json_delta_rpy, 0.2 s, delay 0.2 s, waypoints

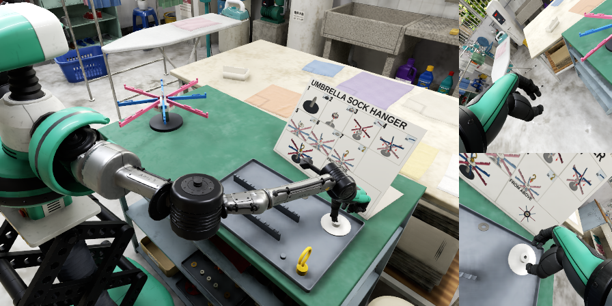R 488 -669 908, 1 1 -100, 98 -21 1, 42, tips 14 18 125, 24 75 125, 6 75 125, -10 40 66, -21 39 60. L 395 561 1132, 1 0 -100, -100 0 -1, 18, tips 15 -30 125, 24 -63 125, 6 -63 125, -10 -40 66, -21 -39 60. Base. Camera -176 -811 1578, 61 50 -61, 63 -77 0

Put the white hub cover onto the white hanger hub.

{"right": {"position": {"x": 0.0, "y": 0.0, "z": -25.0}, "rotation": {"roll": -0.4, "pitch": 0.1, "yaw": 0.3}, "thumb": {"thumb_x": 0.1, "thumb_y": 0.1, "thumb_z": 0.0}, "index": {"index_x": 0.0, "index_y": 0.5, "index_z": 0.0}, "ring": {"ring_x": -0.1, "ring_y": 0.0, "ring_z": 0.0}, "little": {"little_x": 0.2, "little_y": -0.1, "little_z": 0.0}}, "left": {"position": {"x": -0.3, "y": -0.2, "z": -0.6}, "grip": 0.18, "thumb": {"thumb_x": -0.8, "thumb_y": 0.3, "thumb_z": 0.0}, "middle": {"middle_x": 0.0, "middle_y": -0.1, "middle_z": 0.0}, "ring": {"ring_x": -0.1, "ring_y": 0.1, "ring_z": 0.0}, "little": {"little_x": -0.4, "little_y": -1.0, "little_z": -1.4}}, "base": {"forward": -0.1, "left": 0.5, "turn_left": 0.0}}
